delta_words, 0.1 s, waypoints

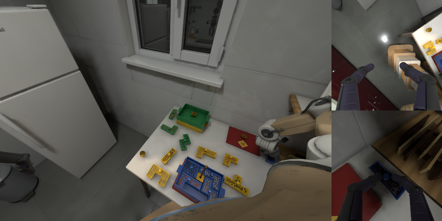R 614 640 324, 66 74 15, 23 0 -97, 21, tips 0 -19 146, 0 19 147. L -380 312 94, 0 100 0, 90 0 44, 59, tips 0 38 146, 0 -38 146. Base. Head -26 43. Camera 1477, 0 68 73, 100 0 0

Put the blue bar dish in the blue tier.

R away 1 tipaway 0 close 14t500508501i500491500 L right 0 close 1t500500500i500500500 B500500501 E502502
